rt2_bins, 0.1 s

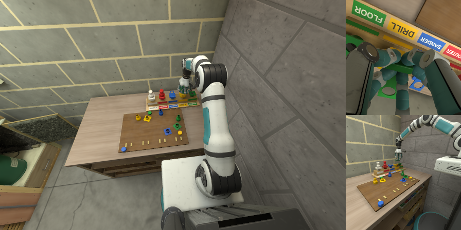R 728 -8 194, -1 1 -100, 47 88 0, 17, tips 0 -19 145, 10 -5 146, 11 15 144, -8 8 146, -17 -4 145. Base. Head -7 54. Camera 16 178 876, 58 -7 -81, -12 -99 0

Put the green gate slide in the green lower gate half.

0 133 112 121 129 129 122 252 128 128 128 128 128 128 128 128 128 128 128 128 128 128 128 128 128 128 128 128
